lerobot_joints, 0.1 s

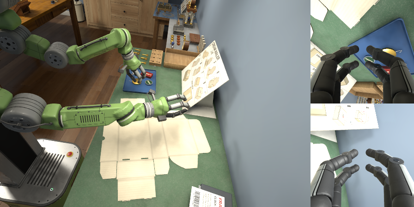R joints -15 39 5 49 61 -18 -38, 842 63 1015, 88 46 -10, 19 -17 97, 14, tips 18 -15 146, 18 15 147, -18 14 146, -18 -15 146. L joints 10 0 56 62 35 -117 -3, 610 312 926, 35 13 -93, -81 53 -23, 14, tips 18 15 147, 18 -14 146, -18 -15 146, -18 14 146. Torso joints 700. Base. Camera 716 -443 1495, 1 71 -70, 99 10 12
{"right_j1.pos": -14.9, "right_j2.pos": 39.2, "right_j3.pos": 5.2, "right_j4.pos": 48.8, "right_j5.pos": 61.0, "right_j6.pos": -17.9, "right_j7.pos": -38.4, "right_grip.pos": 11, "right_thumb_x.pos": 18.4, "right_thumb_y.pos": -15.2, "right_thumb_z.pos": 146.4, "right_index_x.pos": 18.4, "right_index_y.pos": 15.2, "right_index_z.pos": 146.7, "right_middle_x.pos": -18.4, "right_middle_y.pos": 14.5, "right_middle_z.pos": 146.3, "right_ring_x.pos": -18.4, "right_ring_y.pos": -14.6, "right_ring_z.pos": 146.1, "left_j1.pos": 10.3, "left_j2.pos": -0.4, "left_j3.pos": 55.6, "left_j4.pos": 62.2, "left_j5.pos": 35.3, "left_j6.pos": -117.1, "left_j7.pos": -3.1, "left_grip.pos": 11, "left_thumb_x.pos": 18.4, "left_thumb_y.pos": 15.3, "left_thumb_z.pos": 146.8, "left_index_x.pos": 18.4, "left_index_y.pos": -14.5, "left_index_z.pos": 146.2, "left_middle_x.pos": -18.4, "left_middle_y.pos": -14.5, "left_middle_z.pos": 146.2, "left_ring_x.pos": -18.4, "left_ring_y.pos": 14.5, "left_ring_z.pos": 146.2, "t1.pos": 700.2, "forward.pos": 0.0, "left.pos": 0.0, "turn_left.pos": 0.0}

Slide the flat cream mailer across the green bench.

{"right_j1.pos": -12.0, "right_j2.pos": 40.3, "right_j3.pos": 3.9, "right_j4.pos": 50.5, "right_j5.pos": 58.0, "right_j6.pos": -32.2, "right_j7.pos": -50.4, "right_grip.pos": 11, "right_thumb_x.pos": 18.4, "right_thumb_y.pos": -15.5, "right_thumb_z.pos": 145.9, "right_index_x.pos": 18.4, "right_index_y.pos": 14.8, "right_index_z.pos": 146.2, "right_middle_x.pos": -18.4, "right_middle_y.pos": 14.5, "right_middle_z.pos": 146.2, "right_ring_x.pos": -18.4, "right_ring_y.pos": -14.9, "right_ring_z.pos": 146.2, "left_j1.pos": 8.1, "left_j2.pos": 1.7, "left_j3.pos": 52.3, "left_j4.pos": 62.7, "left_j5.pos": 32.2, "left_j6.pos": -112.9, "left_j7.pos": -12.5, "left_grip.pos": 11, "left_thumb_x.pos": 18.4, "left_thumb_y.pos": 15.2, "left_thumb_z.pos": 146.8, "left_index_x.pos": 18.4, "left_index_y.pos": -14.8, "left_index_z.pos": 146.3, "left_middle_x.pos": -18.4, "left_middle_y.pos": -14.8, "left_middle_z.pos": 146.3, "left_ring_x.pos": -18.4, "left_ring_y.pos": 14.8, "left_ring_z.pos": 146.3, "t1.pos": 700.2, "forward.pos": 0.0, "left.pos": 0.0, "turn_left.pos": 0.0}
